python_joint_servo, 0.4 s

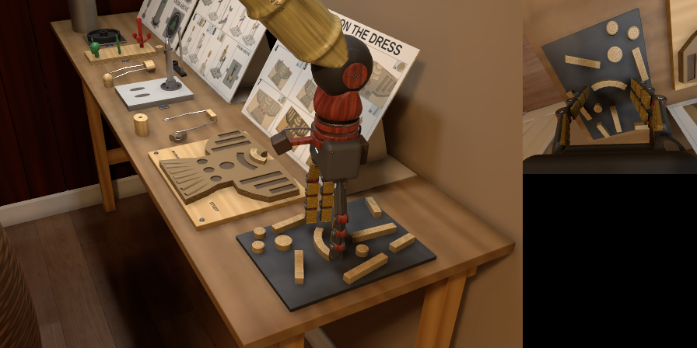R joints 28 19 59 57 0 44 9, 581 -290 38, 0 1 -100, 60 80 0, 87. Torso joints 260. Camera -22 -696 579, 63 58 -52, 67 -74 0
arm.servo_j([0.488, 0.336, 1.034, 0.999, 0.008, 0.775, 0.153])
arm.gripper.move(0.087)
torso.move(0.260)

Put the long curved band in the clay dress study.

arm.servo_j([0.489, 0.346, 1.038, 0.996, 0.009, 0.763, 0.152])
